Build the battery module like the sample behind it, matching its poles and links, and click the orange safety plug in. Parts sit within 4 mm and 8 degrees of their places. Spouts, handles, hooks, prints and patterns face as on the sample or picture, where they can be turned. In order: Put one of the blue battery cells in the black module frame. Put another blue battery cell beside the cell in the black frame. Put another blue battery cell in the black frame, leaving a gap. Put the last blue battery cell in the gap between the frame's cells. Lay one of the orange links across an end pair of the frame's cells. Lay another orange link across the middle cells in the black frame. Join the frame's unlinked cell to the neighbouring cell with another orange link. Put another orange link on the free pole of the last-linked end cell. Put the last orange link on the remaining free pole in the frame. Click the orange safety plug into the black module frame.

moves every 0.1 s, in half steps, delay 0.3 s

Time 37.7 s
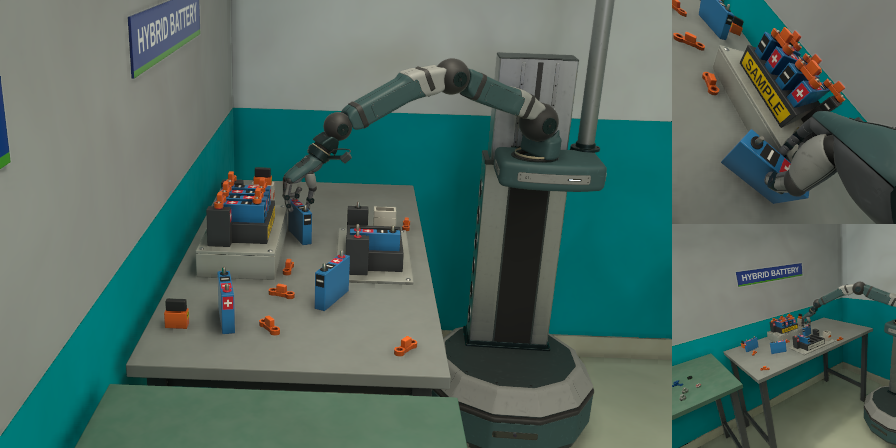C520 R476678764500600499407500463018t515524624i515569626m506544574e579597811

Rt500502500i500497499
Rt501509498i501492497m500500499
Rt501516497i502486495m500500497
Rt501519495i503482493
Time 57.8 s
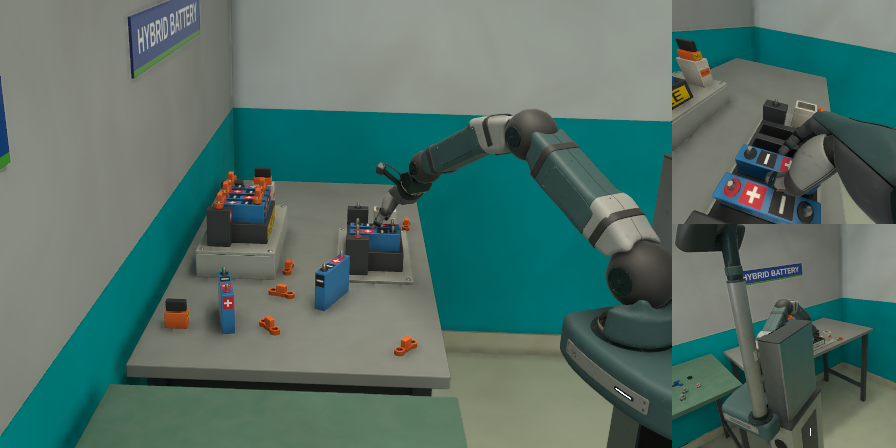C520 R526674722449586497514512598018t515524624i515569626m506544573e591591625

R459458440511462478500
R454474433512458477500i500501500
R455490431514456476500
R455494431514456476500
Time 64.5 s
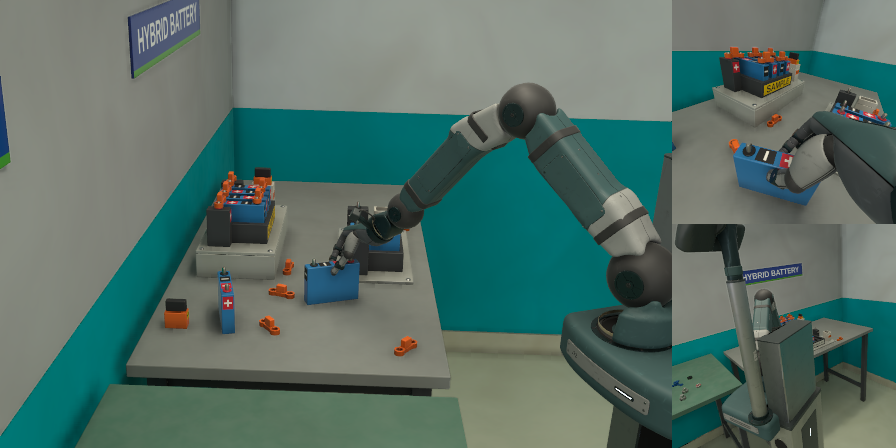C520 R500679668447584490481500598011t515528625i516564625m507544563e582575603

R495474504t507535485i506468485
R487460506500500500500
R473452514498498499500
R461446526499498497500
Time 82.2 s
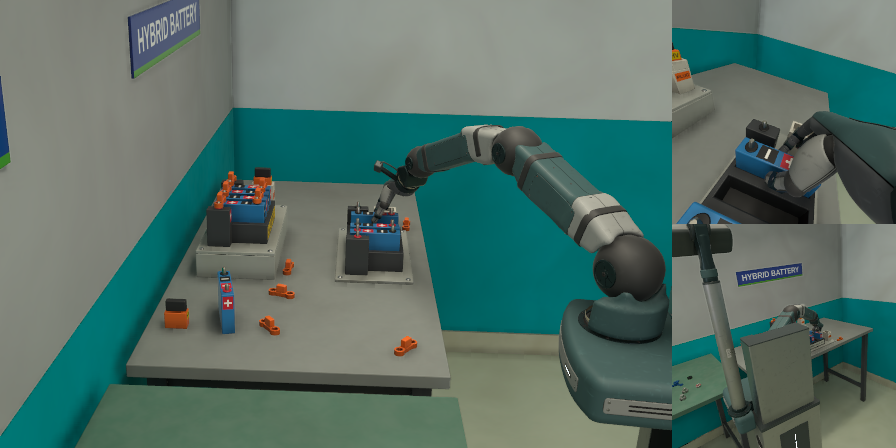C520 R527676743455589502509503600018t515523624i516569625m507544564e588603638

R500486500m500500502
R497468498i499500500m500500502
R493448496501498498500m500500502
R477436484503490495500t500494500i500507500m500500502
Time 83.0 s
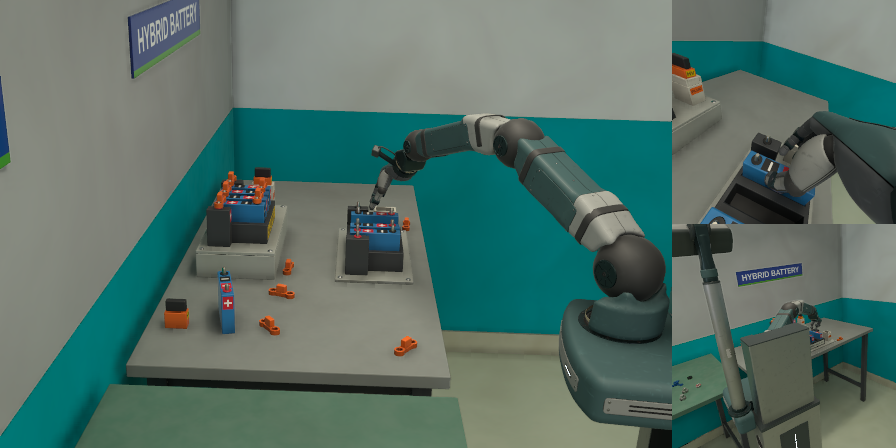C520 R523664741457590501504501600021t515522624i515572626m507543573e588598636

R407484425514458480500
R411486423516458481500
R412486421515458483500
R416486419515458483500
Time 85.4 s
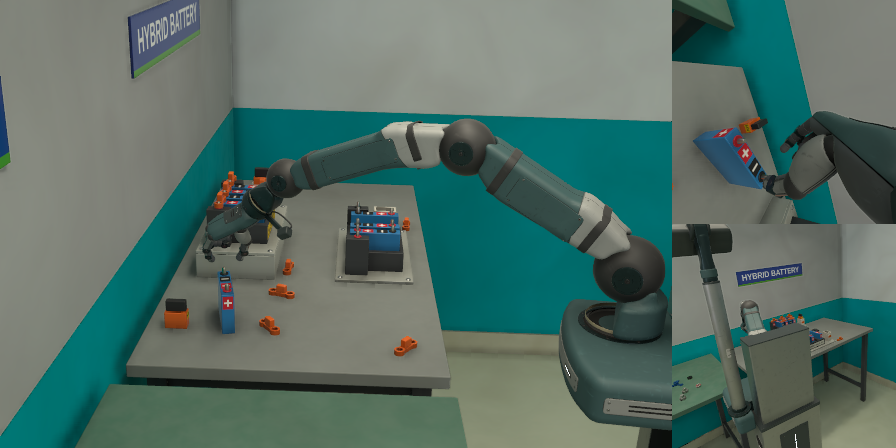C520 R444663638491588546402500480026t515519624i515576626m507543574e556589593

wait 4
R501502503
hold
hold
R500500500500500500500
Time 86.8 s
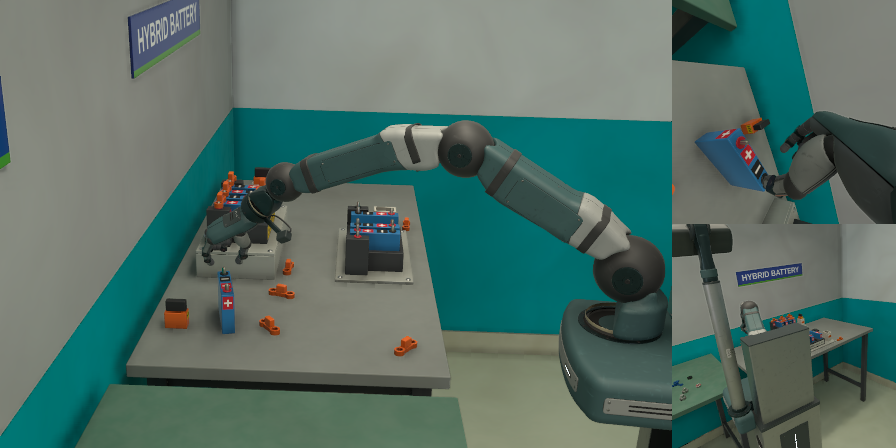C520 R443665638491588546402500480026t515519624i515576626m507543574e555590593

R500542500
R500530500t500505500i500494500
R500520500
R500512500i500494500
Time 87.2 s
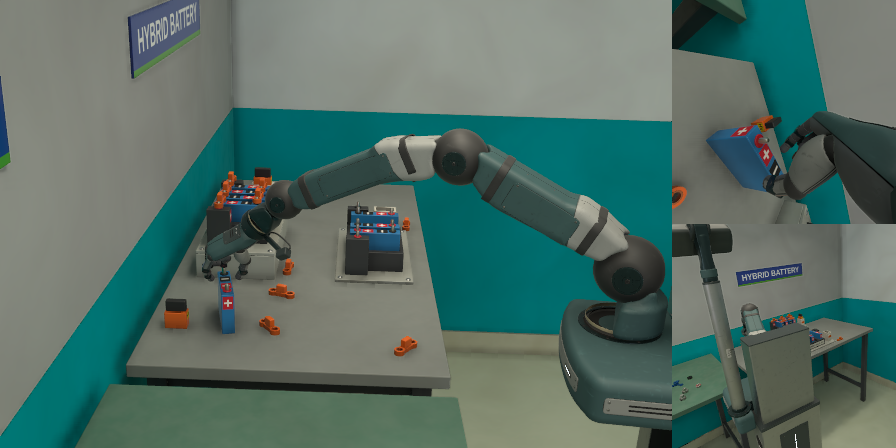C520 R443674638491588546402500480026t515519624i515576626m507543574e553594594

Rt500504500i500494500
Ri500494500
R500500500t499503500i500494500
Rt499504500i500494500
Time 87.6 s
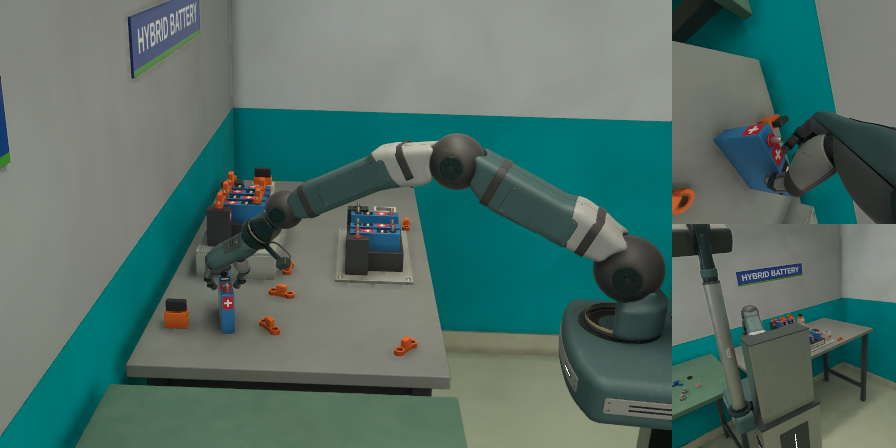C520 R443678638491588546402500480018t516523624i515570626m507543574e552596594

Ri500499499
R500500500t500502500i500495499
Rt501508498i502488497m500500498
Rt502515496i503481495m500500497
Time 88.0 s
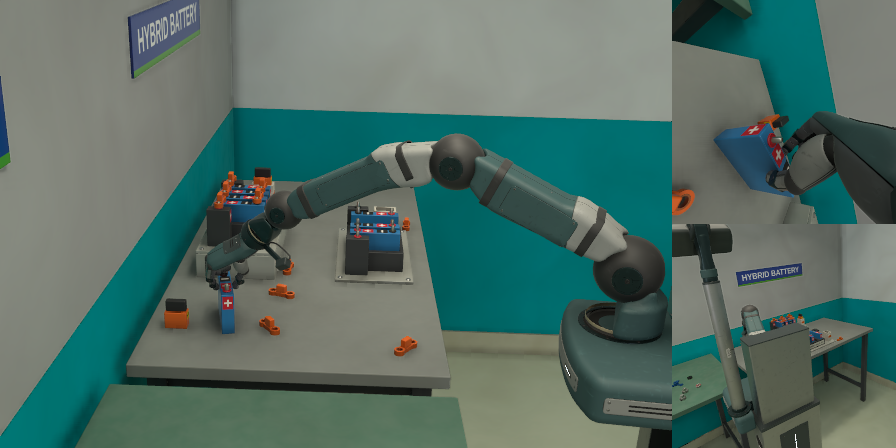C520 R443678638491588546402500480013t515526624i515565626m507543574e552596594

R500500500497502501500t502518495i504480493m500500497
R500500500493508500500t501519494i503480493m500500497
R499500502488512497500t502519494m500500497
R498500503480518498500m500500497
R499500506476524497500m500500497
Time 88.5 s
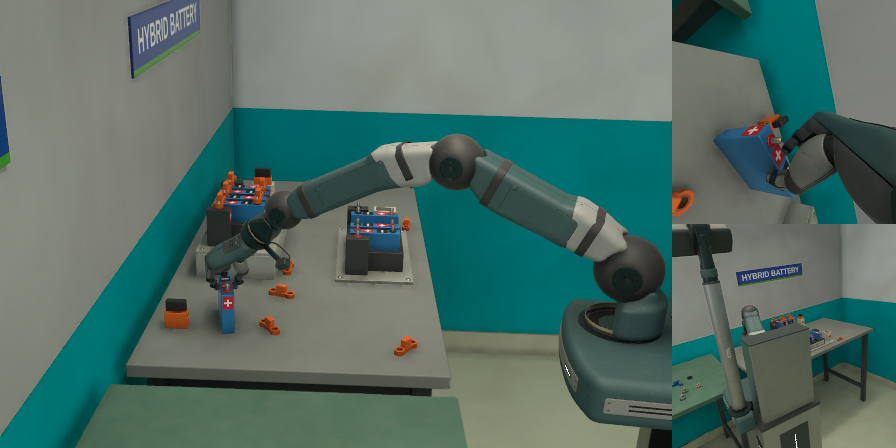C520 R443679638491588546402500481011t515527624i516563626m507543571e552597594

R499500506475528499500
R499502506477528500500t504519495m500500497
R500500507477528500500
R500502507478528501500
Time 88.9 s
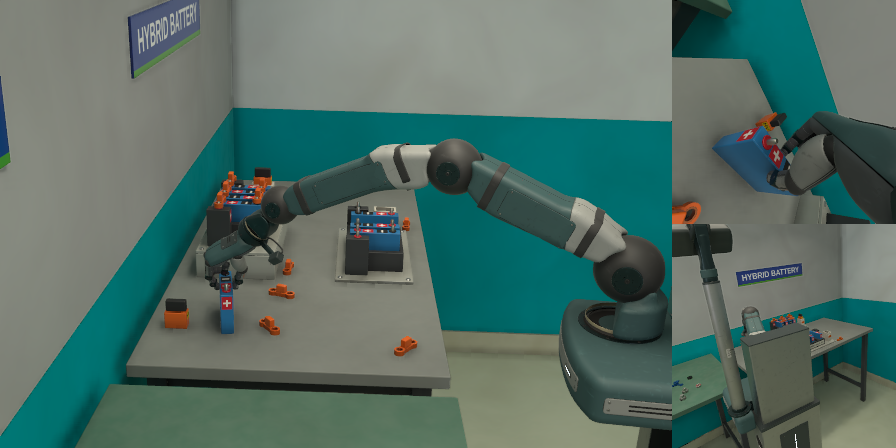C520 R443679638498594535400500494011t514527624i515562626m507543568e551600595

R500502507477530503500t506520495i503482494m500501498
R501502505478530505500
R501502505480530506500
R501502505480530506500t509520494m500501499
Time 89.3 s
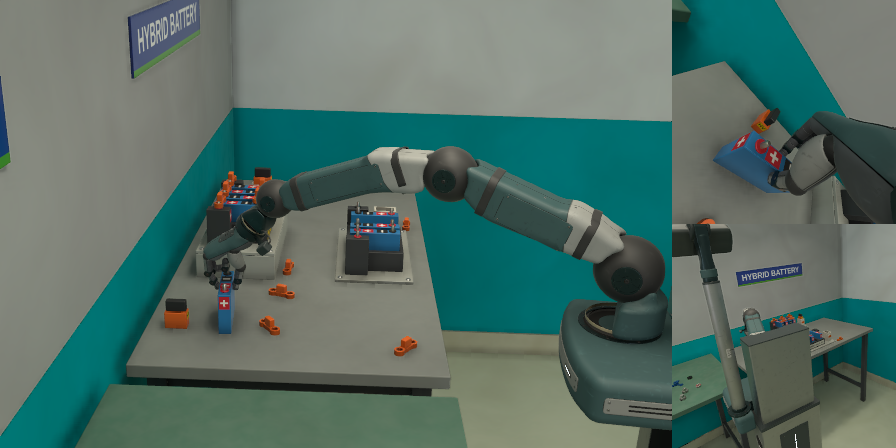C520 R443679639502598518401500514012t512526624i515562625m507543565e550603597

R501502505480530506500
R504502505479530508500
R504502505480530509500
R504502505481530512500t511520495
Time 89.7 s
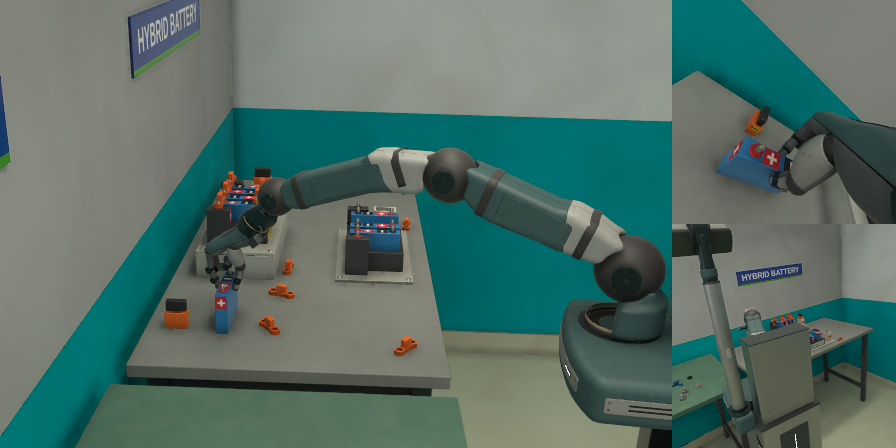C520 R443679639500600502407499536012t510526624i516562626m507545563e550604598

R504504505481530512500
R504504505480530514500
R504504505482530515500
R504504505484528516500
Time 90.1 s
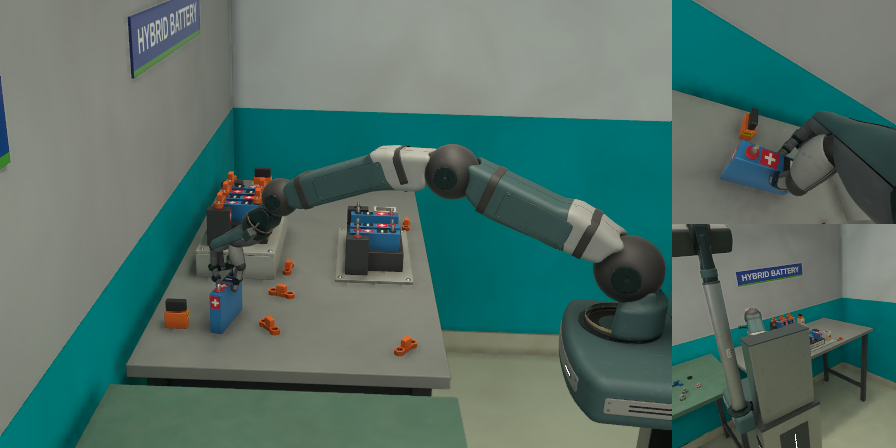C520 R443679639492599489417499555012t511527624i516562626m507545563e551602598

R507504504482528517500
R506504501484526519500
R506504501483526520500
R504504500483524520500
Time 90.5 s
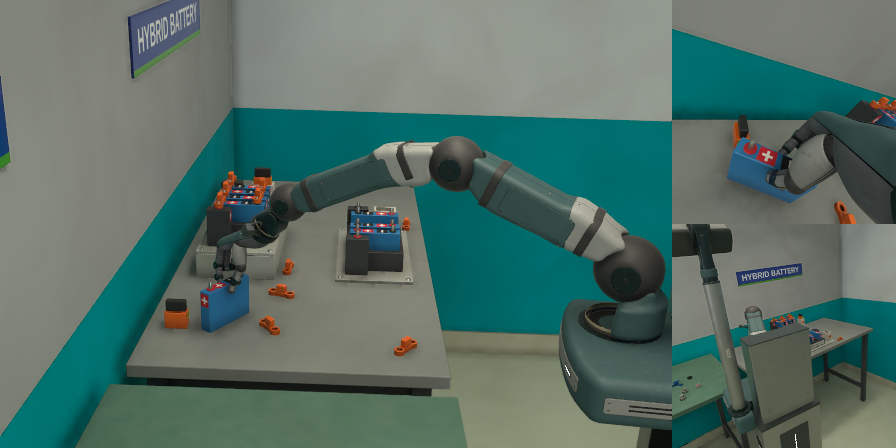C520 R443679639480596480429499570013t515526624i516562626m507545563e553598599

R503504502486520520500
R503504502491516515500
R502502501495508509500
hold
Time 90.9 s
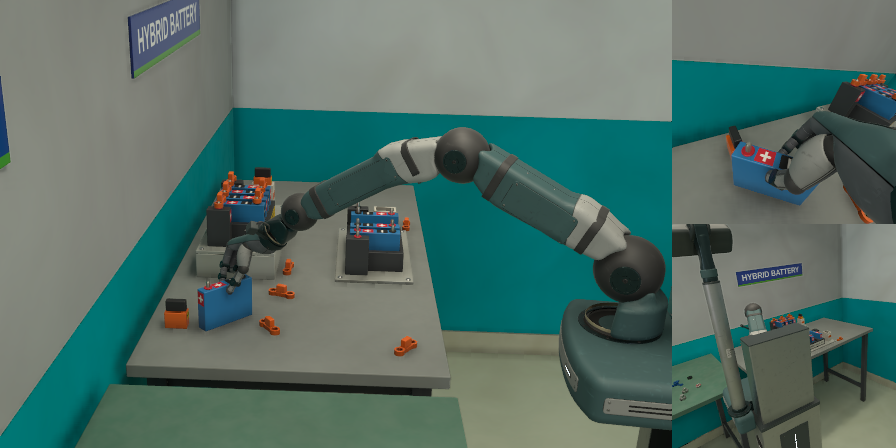C520 R444679639460588474445500584013t516526625i515562626m507545563e555594598

hold
R500494500t504524492i503479492
R500486500t505533486i506470486
R502472501t505535486i506469486
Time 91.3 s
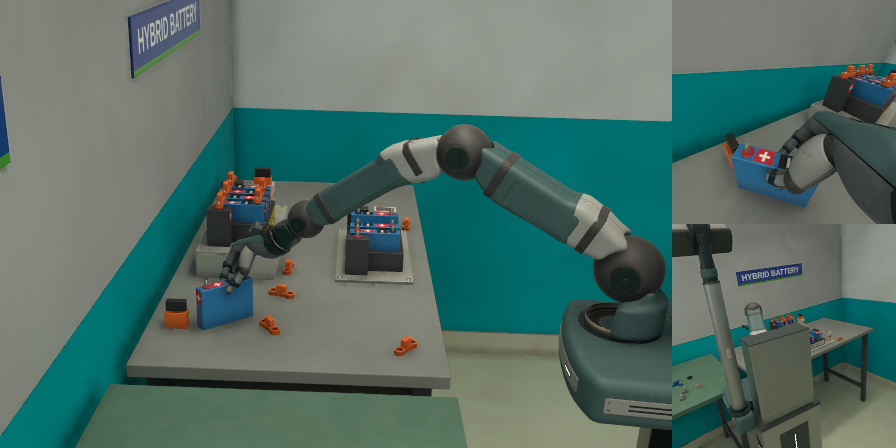C520 R444679640452583473451499587013t517526625i515562626m507545563e556593598

R504458505499502502500i507468485
R511450525499504502500t503534486
R522448548500508500500
R534454572499512497500
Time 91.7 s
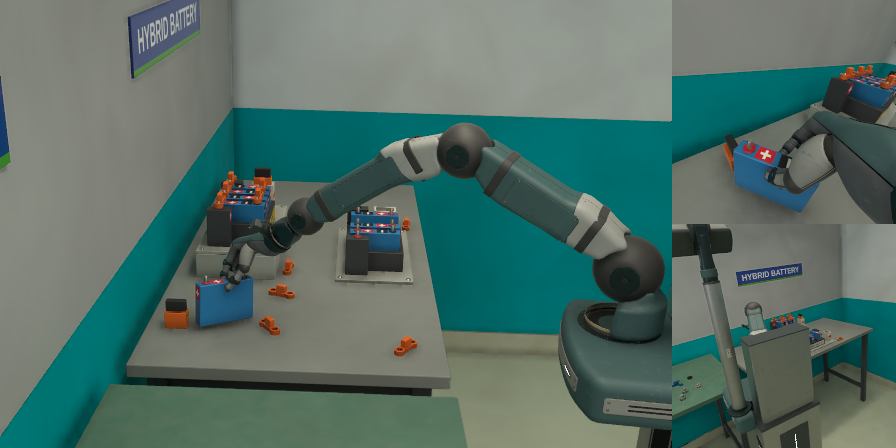C520 R444677640452584473451500587011t519528624i515562626m507545563e556592598

R544462585499514497500t501534486
R549468593499514497500
R551468594501514498500
R555468591501514498500
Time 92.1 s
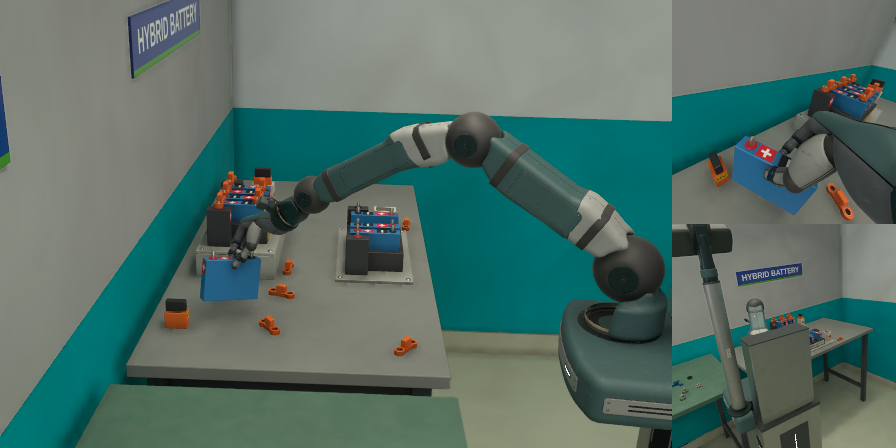C520 R448667649451584476456500590011t520528624i515562626m507545563e560587601

R560470590499516497500t500534486i506467484
R563470589499516497500
R564468588501514498500
R566468584501514498500
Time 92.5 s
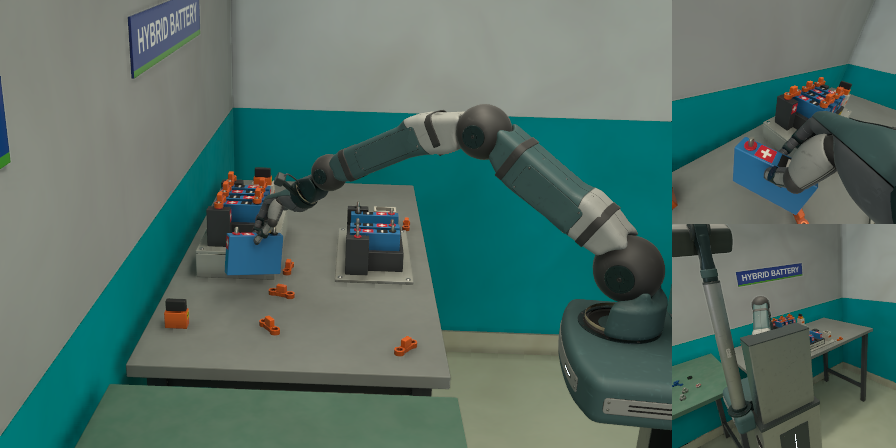C520 R459661669450585481466501594011t519528624i515562626m507545563e566585607

R569468583499516497500
R571470580498516499500
R574470579499514497500
R576468576499514497500
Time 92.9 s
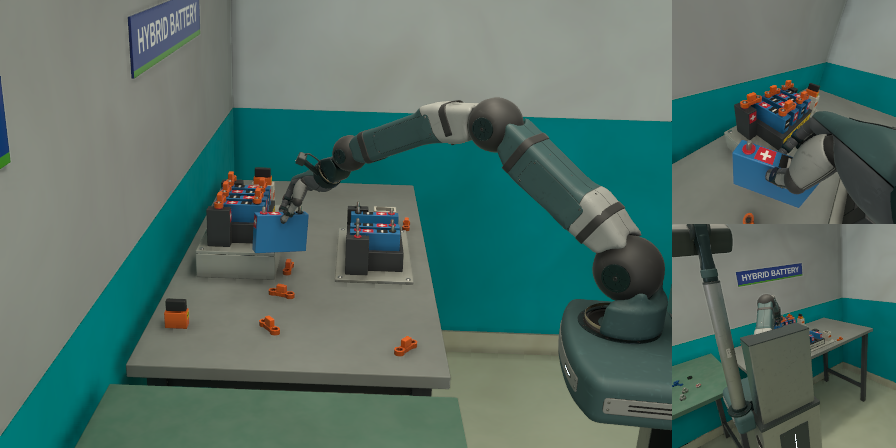C520 R473655688450585486476502597011t516528624i516563626m507545563e572583612

R578468575501514498500
R583474571501516498500
R586478570498516499500
R587488569499516497500
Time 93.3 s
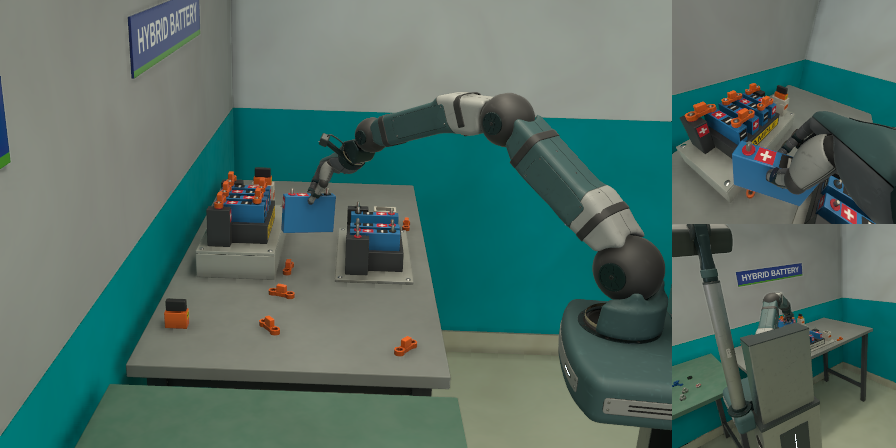C520 R488650705450586491487503599011t516528624i517563626m507545563e578582618

R588496567499514497500
R590506564499516497500
R589512558498514499500
R574512544498512499500
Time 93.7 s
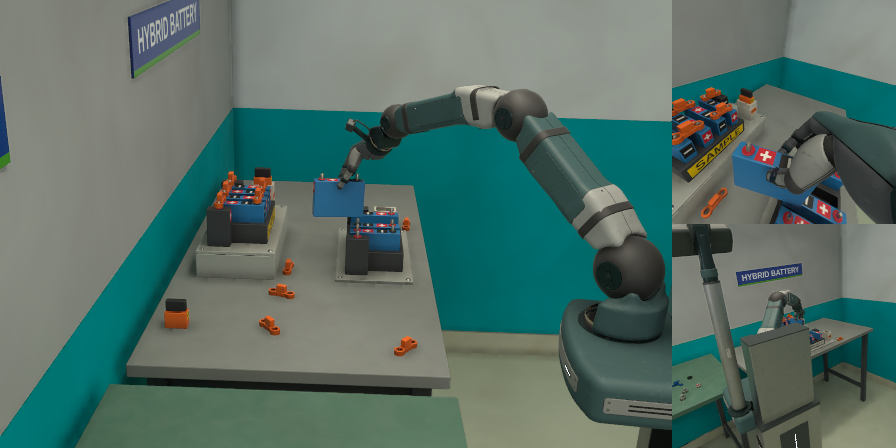C520 R506646720450587497499503600011t516528624i517563626m507545563e585581622

R551510531500508500500
R527508514
R510508503
R503502499500500500500
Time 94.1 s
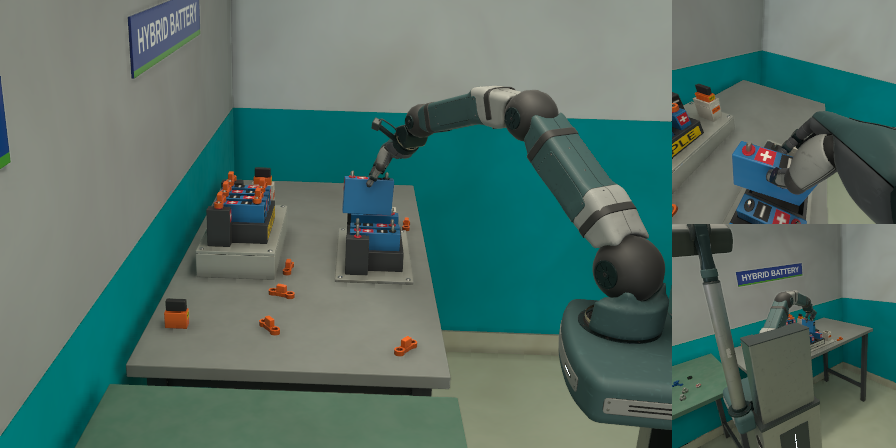C520 R523648732451587501509505599011t515528624i517563626m507545563e591583627

hold
R500496500
hold
R499496497t505534486i505466484
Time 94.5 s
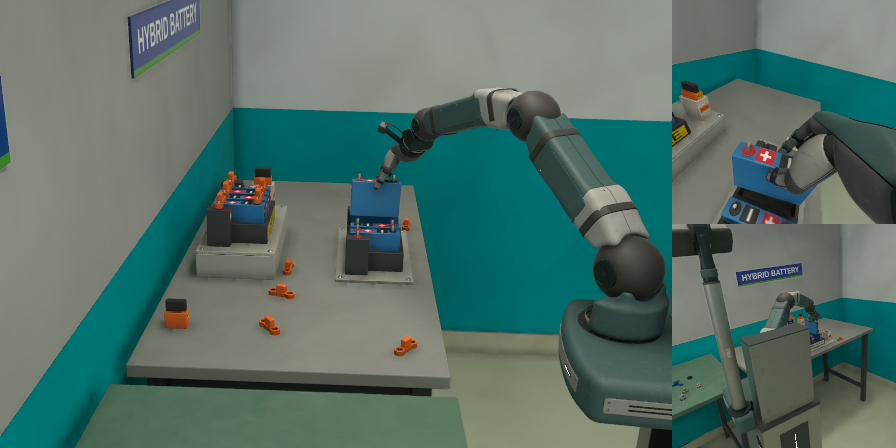C520 R527651734452588502511504599011t515528624i517563626m507545563e592583628

R499490497
R500482496
R502474485500498500500
R502472469
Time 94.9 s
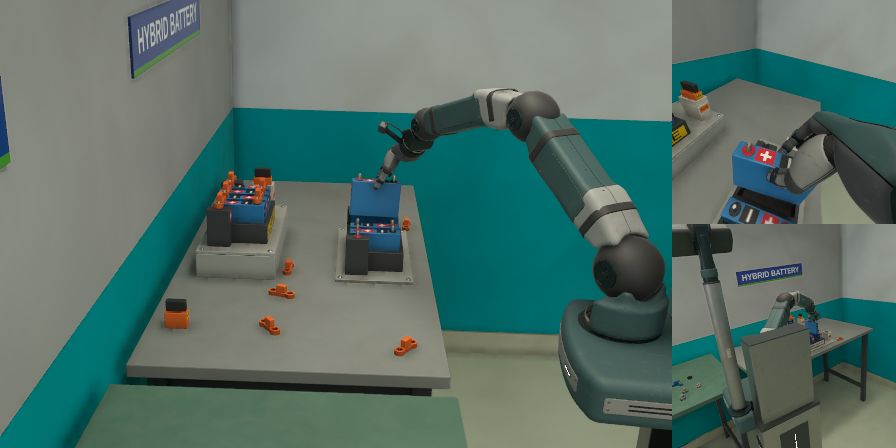C520 R527651734452588502511504599011t515528624i516563626m507545563e592583628

R502478445500496500500
R502488427501492498500
R505496407503490499500
R508500393503490499500
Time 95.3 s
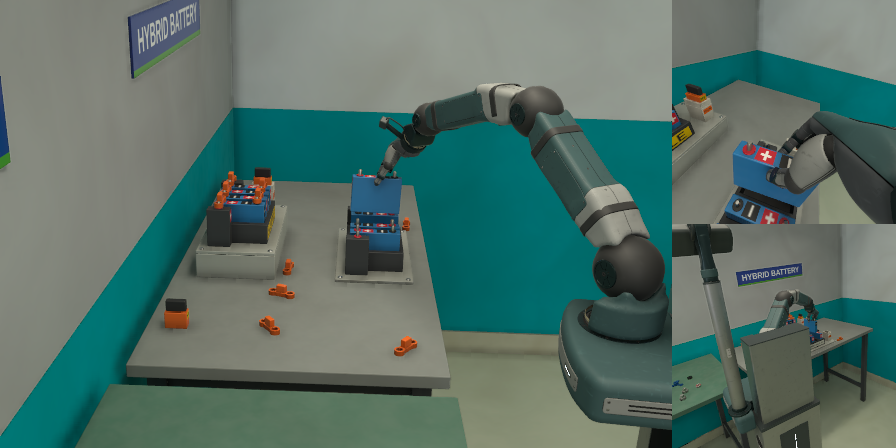C520 R527647731452588501510504599011t516528624i516563626m507545563e593579625

R511508388501490498500
R514518392501490498500
R515534397501490498500
R517548403501490498500
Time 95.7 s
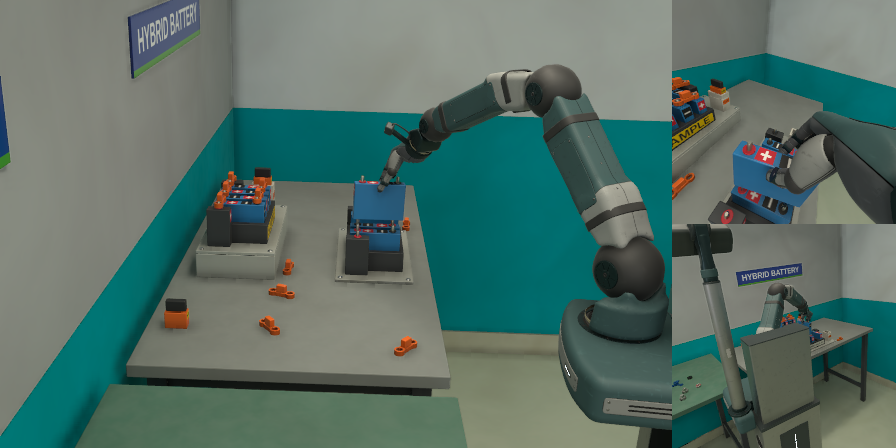C520 R528646715452588501505502600011t516528624i516563626m507545563e597567613

R517560405501490498500
R519562411501492498500
R521560415501492498500
R521556419501492498500
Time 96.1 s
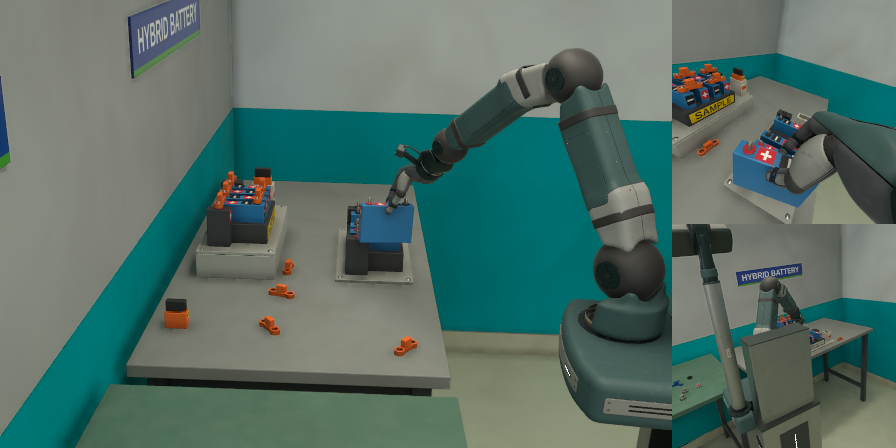C520 R532653690453588499497500600011t516528624i516563626m507545563e601559601

R518548431500494500500
R515536448500496500500
R509522466498496499500
R505512480
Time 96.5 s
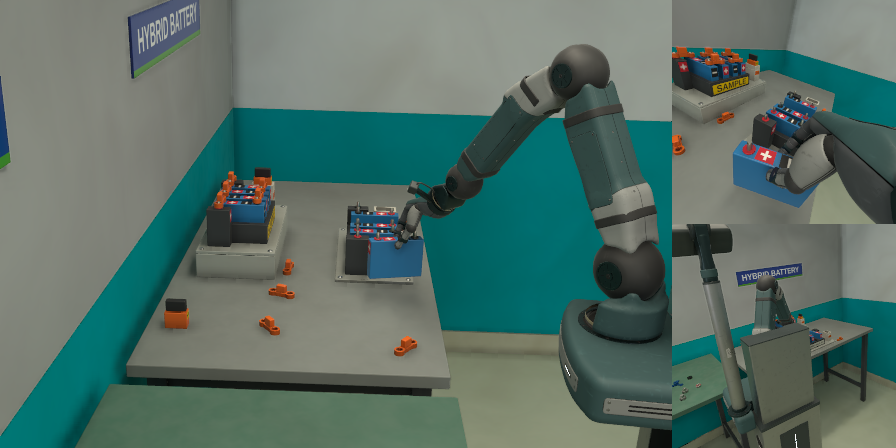C520 R536665674454589497492499600011t516528624i516563626m507545563e602557597

R503504490
hold
hold
hold
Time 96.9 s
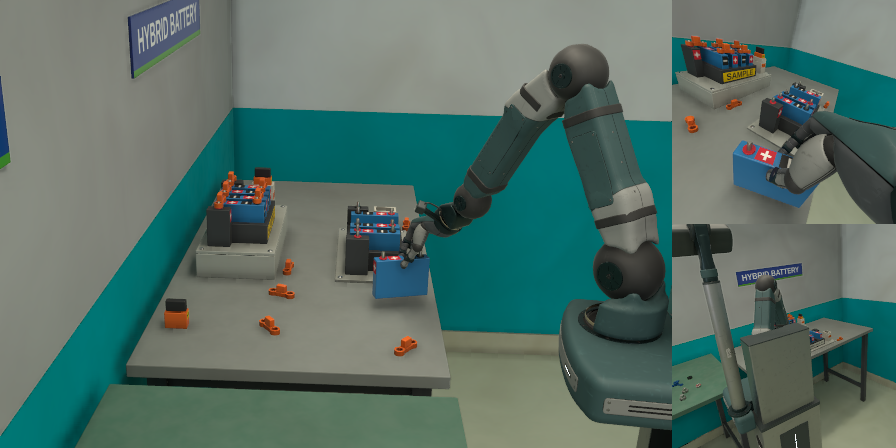C520 R538673664454589496488499599011t516528624i516563626m507545563e601557597

hold
hold
hold
hold
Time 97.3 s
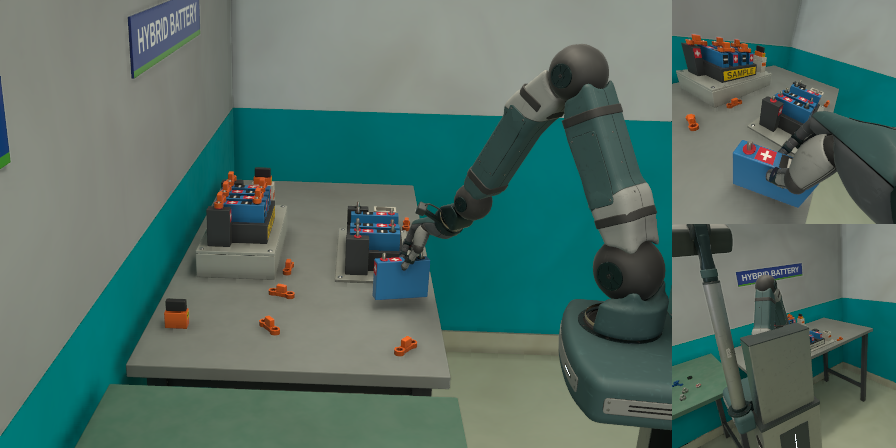C520 R539673664454589496488499599011t516528624i516563626m507545563e601557597

hold
R499514497504498500500
R498528496507496500500
R497524498
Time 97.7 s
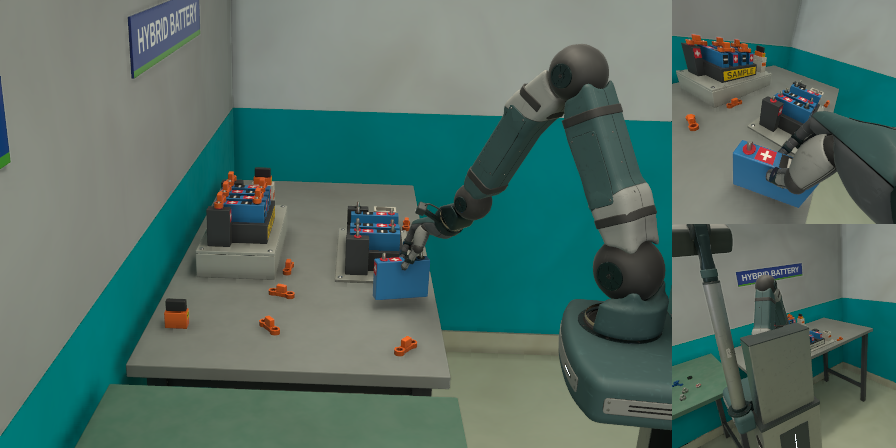C520 R539673664454589496488499599011t516528624i516563626m507545563e601557597

R498510499
R501504498500500500500
R501502498
R500500500
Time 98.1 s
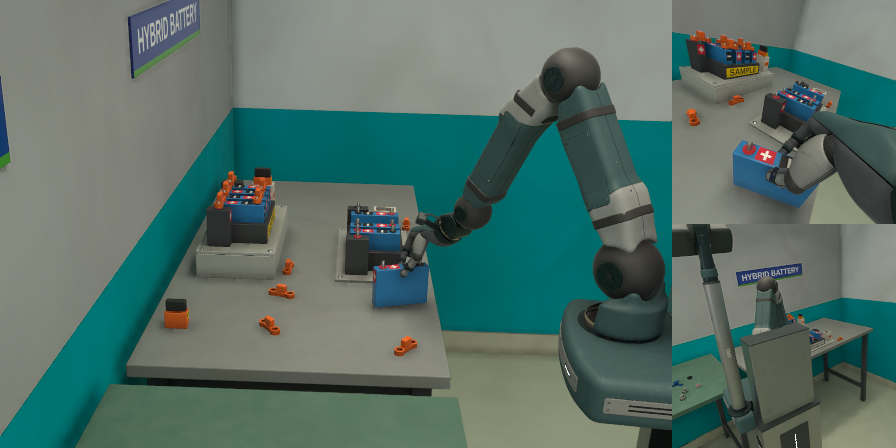C520 R538678664454589497486496599011t516528624i516563626m507545563e598559600

R500502500
hold
hold
R503502499500508512500t503530488i505470486
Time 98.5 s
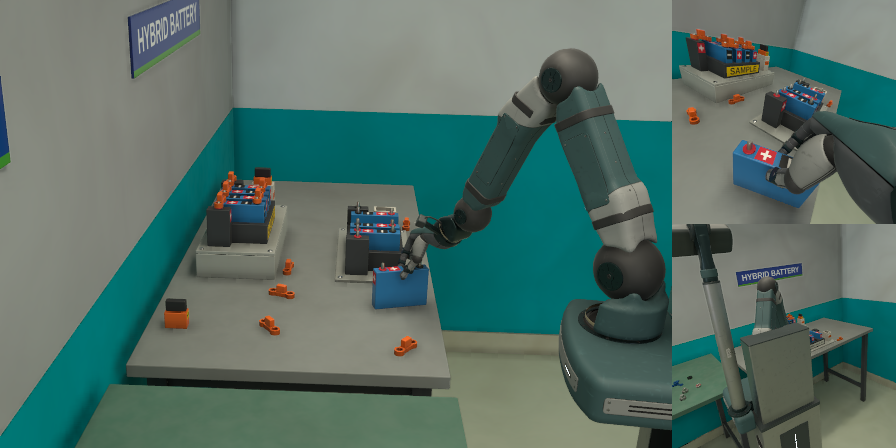C520 R538679663454589497486496599011t516528624i516563626m507545563e598560600

R505504499500518523500t502527490i504473488
R505504499499520529500t502525491i504475490
R505504499497520528500t502524492i503476490
R504502498499512518500t502522493i500476491
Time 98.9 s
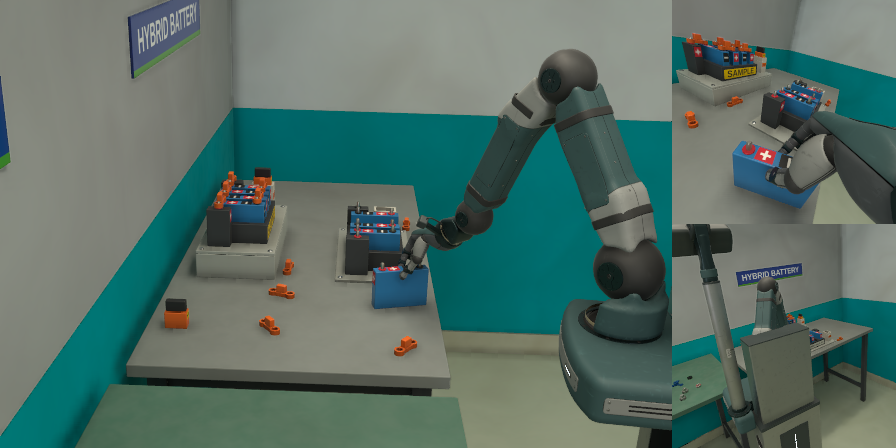C520 R538679663449586499491495599011t517528624i516563626m507545563e598560601

Ri499477491
Rt505521494i501478492
Ri504478492
Rt506524492i504475490
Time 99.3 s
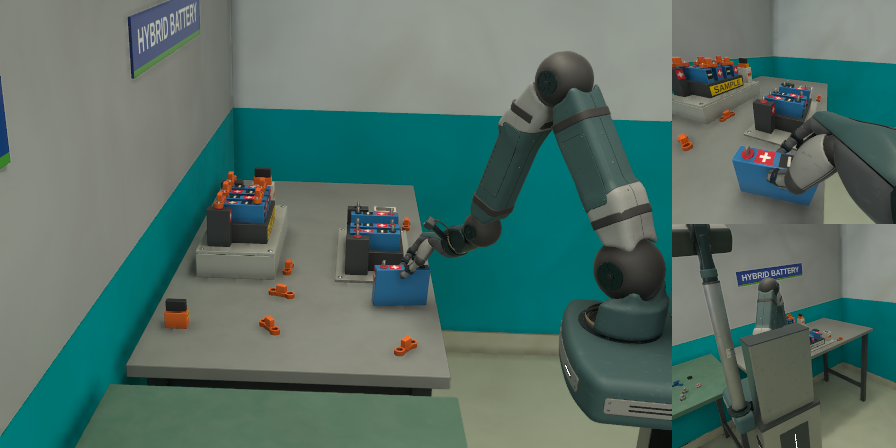C520 R539678664437578505502495600012t514528624i516563626m507545562e597561603

R497498498t507531488i506469486
R496492500i506468486
R495478504t507532487
R494464510t507532487
R490454524499502502500
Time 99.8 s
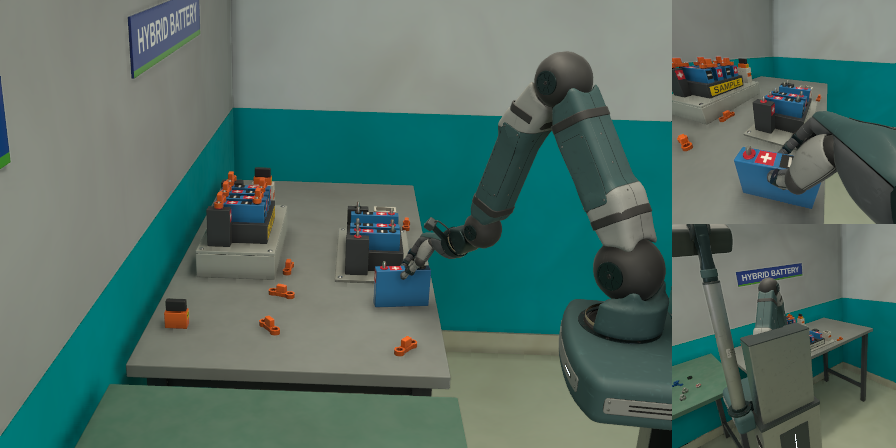C520 R539678664437578505502495600011t514528624i515563626m507545562e597561603

R486450543500502500500i506468485
R480442560501502498500
R478434571499504497500
R480430576499504497500
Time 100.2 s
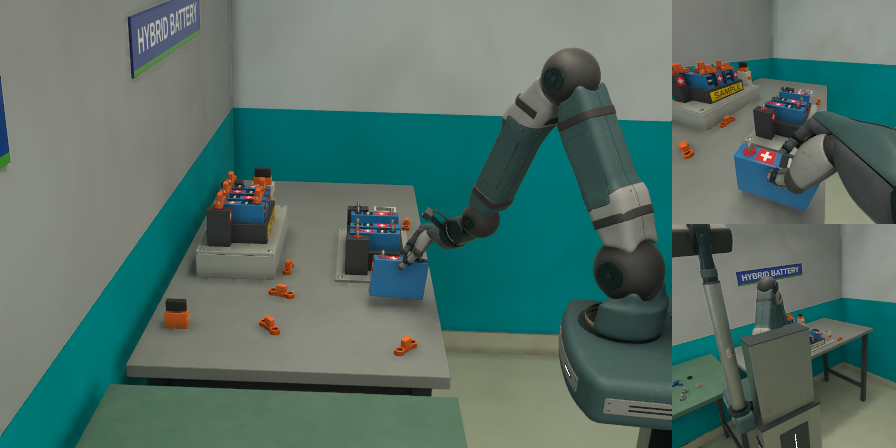C520 R538672666437577505503496600011t515528624i516563626m507545563e599559600

R482432580499504497500
R483438583499504497500
R483440586501504498500
R488452591501504498500
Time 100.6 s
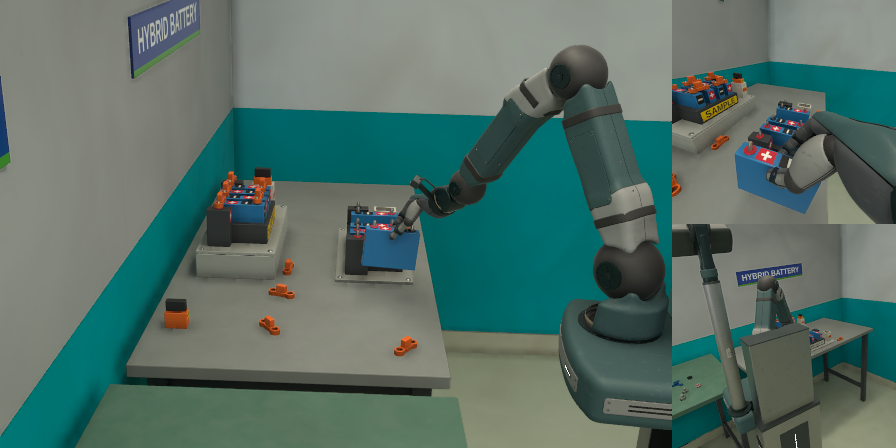C520 R533660681439579506505496600011t516528624i515563626m507545563e602558599

R489466596499506497500
R490480602499506497500
R491488604499504497500
R495500602502504497500
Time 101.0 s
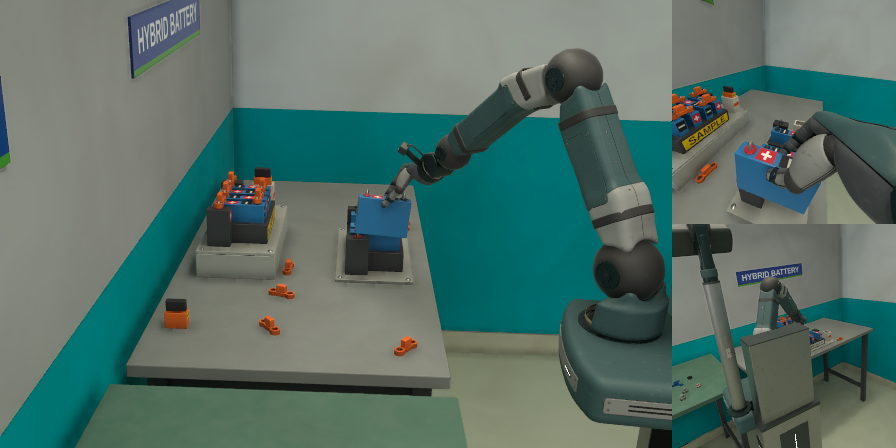C520 R529648699441580508508496600011t516528624i515563626m507545563e600560604

R498508597501504498500
R500514577501504498500
R501514552
R502510524502502501500
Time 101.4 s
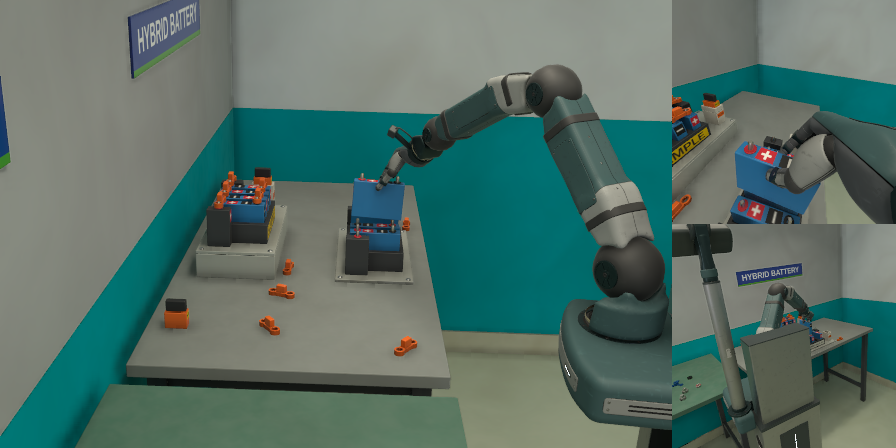C520 R527646721444582509512497599011t516528624i515563626m507545563e596570617

R502506508
R502502501
R501500498t503531487
hold
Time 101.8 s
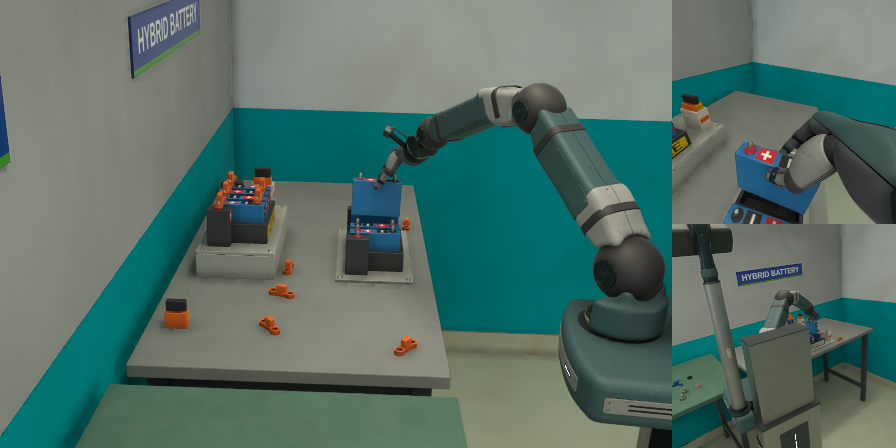C520 R527650733445583510514497599011t516528624i515563626m507545563e594579625

hold
hold
hold
R501496498
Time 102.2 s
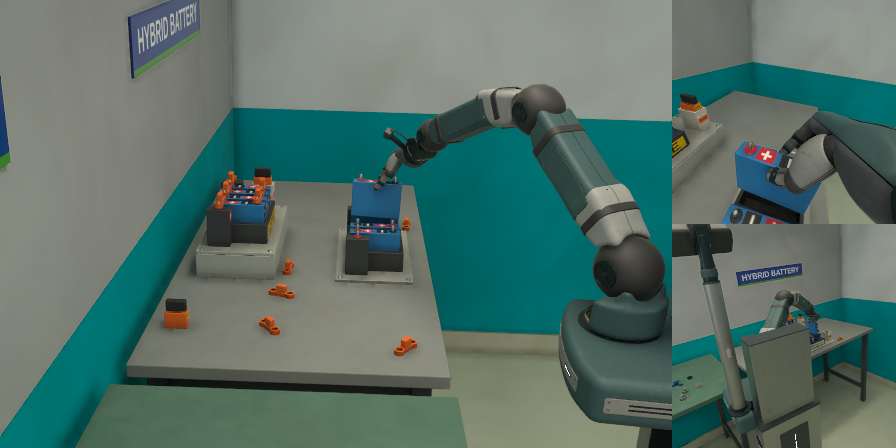C520 R527651734445583510514497599011t516528624i515563626m507545563e593579625

R502496497
hold
hold
hold
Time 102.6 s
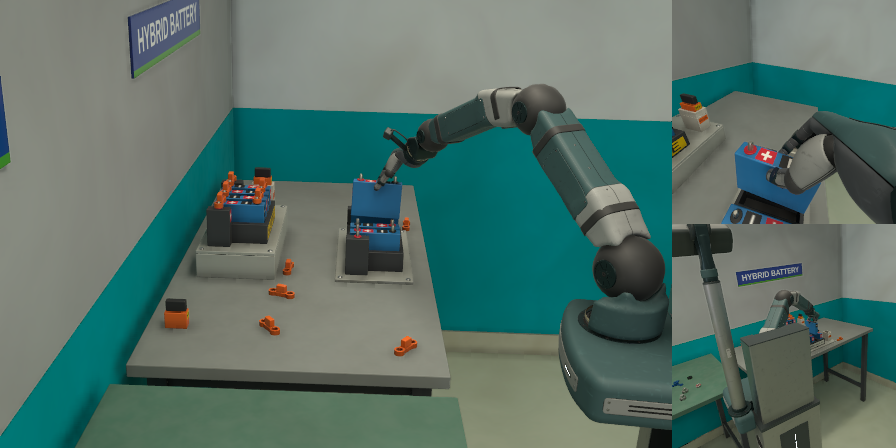C520 R527651733445583511514497599011t516528624i515563626m507545563e594579625

R499520497504496498500
R498544496508494495500
R496550495507494497500
R496538495507494497500
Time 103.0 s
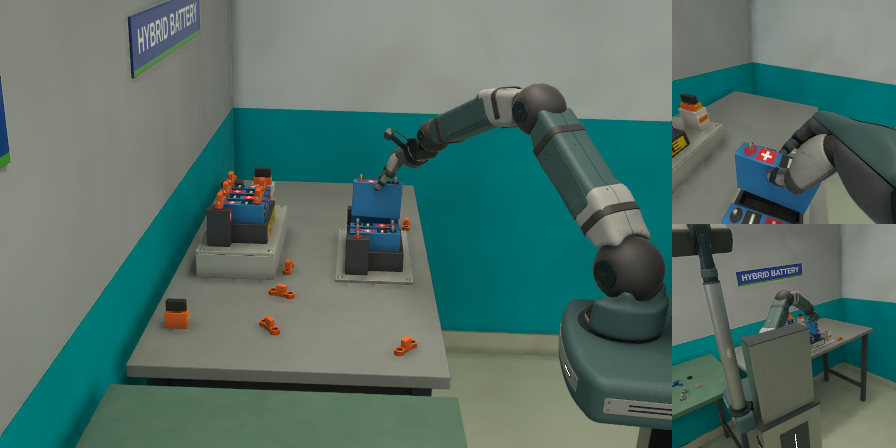C520 R527651733445583511514497599011t516528624i515563626m507545563e594579625

R499522497
R501512498
R501504498
hold
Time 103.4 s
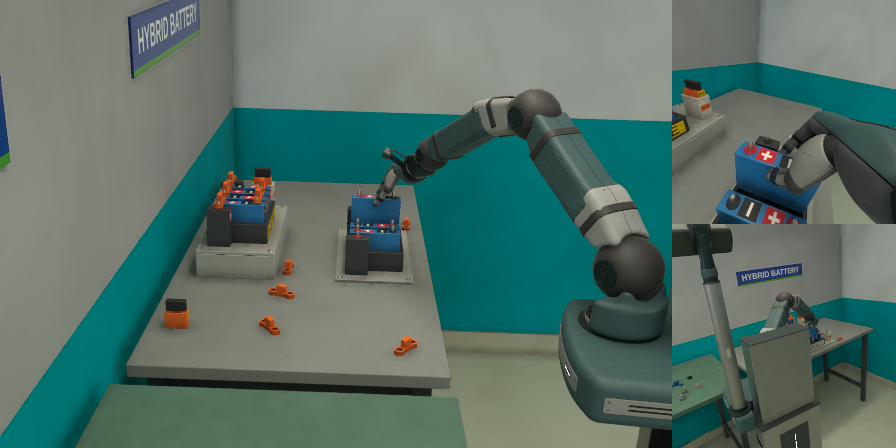C520 R527661733447584512509491599011t516528624i515563626m507545563e592582627

hold
hold
R500498500
R497502501
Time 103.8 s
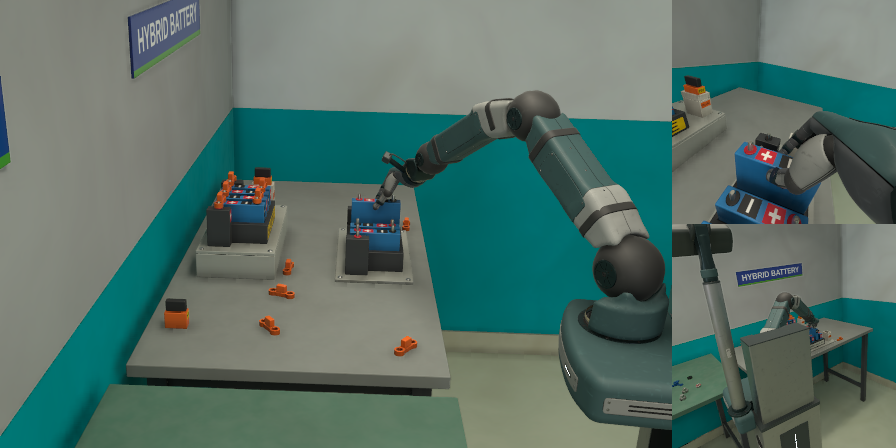C520 R527663733447584512509491599011t516528624i515563626m507545563e592583628

R497506501
R498508499
R501508498
R501508498
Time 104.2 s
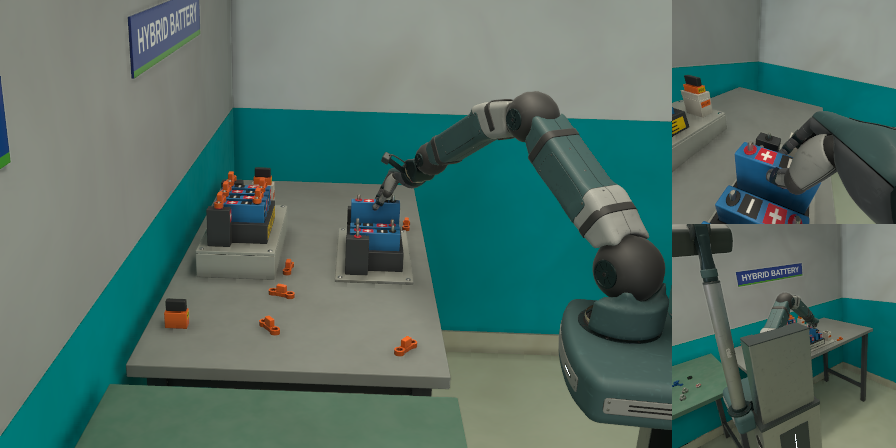C520 R526664733447584512509491599011t516528624i515563626m507545563e592583628

R501504498
hold
hold
hold
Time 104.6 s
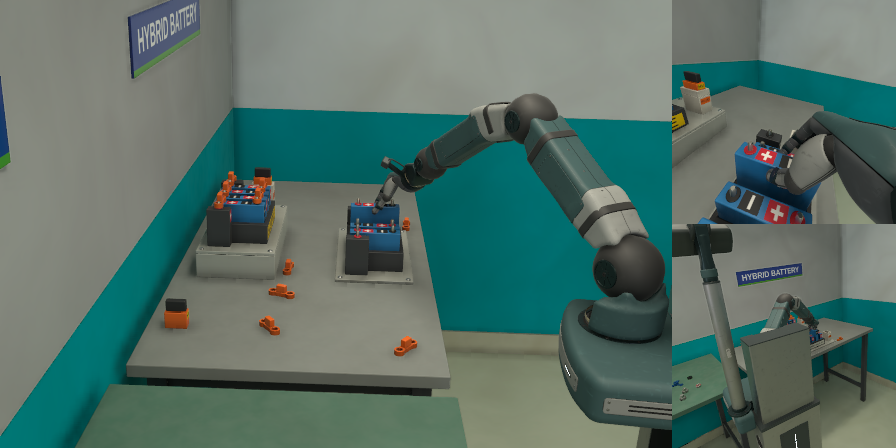C520 R526666733447584512509491599011t516528624i515563626m507545563e591585629

R500508500
R502522501
R502530501t502531488
R501530498
R501520498
